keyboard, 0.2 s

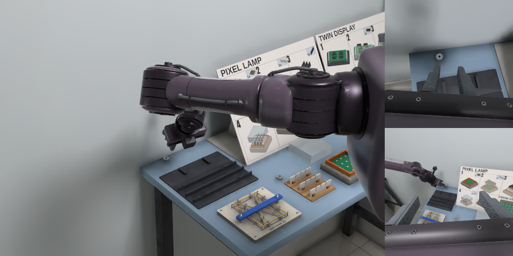R 427 528 1250, -81 37 46, 50 2 87, 110. L -44 908 1423, -20 80 56, 91 -6 40, 31. Base. Camera 991, 0 51 86, 100 0 0

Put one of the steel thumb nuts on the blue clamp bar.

L> a26 f6 w25 i1 q9 j3
